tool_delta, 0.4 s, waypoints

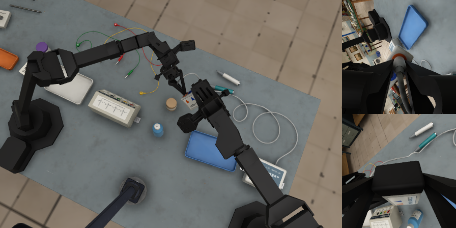R 114 863 316, -5 79 62, 59 52 -61, 59. L 46 900 339, 55 51 -67, 2 79 62, 15. Camera 1106, 0 96 27, 100 0 0

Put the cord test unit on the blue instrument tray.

R501503500499501500489 L500501498499500500490
